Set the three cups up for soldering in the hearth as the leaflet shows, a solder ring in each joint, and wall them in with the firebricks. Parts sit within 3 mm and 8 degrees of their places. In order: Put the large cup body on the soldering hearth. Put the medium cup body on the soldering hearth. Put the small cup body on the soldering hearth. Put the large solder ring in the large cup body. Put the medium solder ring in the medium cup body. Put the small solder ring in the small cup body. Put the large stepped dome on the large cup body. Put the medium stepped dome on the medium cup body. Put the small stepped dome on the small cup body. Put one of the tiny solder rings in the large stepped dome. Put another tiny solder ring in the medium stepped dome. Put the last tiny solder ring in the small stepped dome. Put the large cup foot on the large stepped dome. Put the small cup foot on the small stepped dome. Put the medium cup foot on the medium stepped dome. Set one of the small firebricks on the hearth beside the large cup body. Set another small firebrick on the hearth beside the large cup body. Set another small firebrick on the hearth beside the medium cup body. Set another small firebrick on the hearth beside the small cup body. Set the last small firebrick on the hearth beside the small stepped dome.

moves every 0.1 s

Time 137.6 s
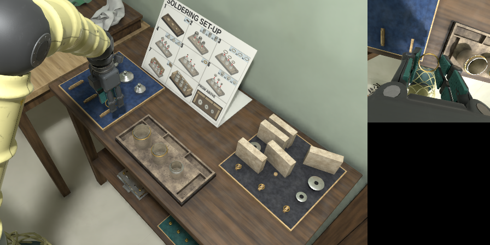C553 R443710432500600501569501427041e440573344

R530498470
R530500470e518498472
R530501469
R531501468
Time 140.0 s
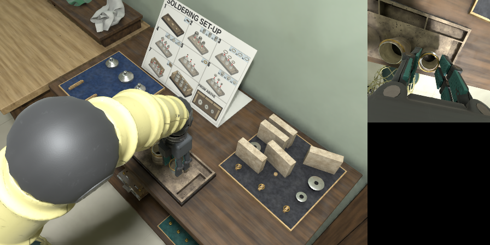C553 R495722383500600500569500427041e467579302

hold
R499500500
hold
hold
R500501500
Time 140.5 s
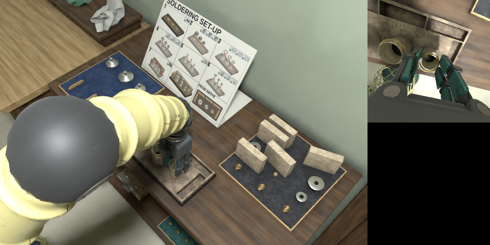C553 R494722383500600500569500427041e467579302

R501501500
R501502500e504503499
R500502500
R499502500
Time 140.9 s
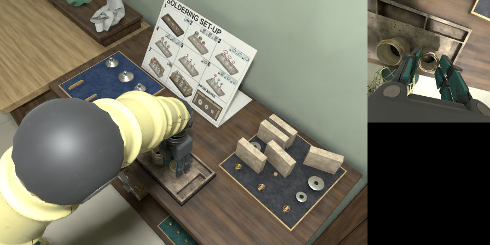C553 R495723383500600500569500427041e469580302

R499501500
R500501501
R500501500
R500501500
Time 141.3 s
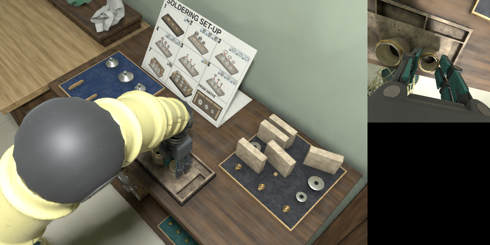C553 R495724383500600500569500427041e469580302

hold
hold
R499500500500500500511
hold
hold
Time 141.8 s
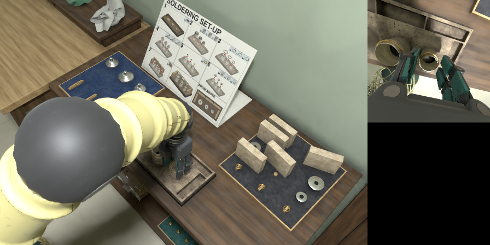C553 R495724383500600500569500427052e469580302

hold
hold
hold
R500496501
R500492500
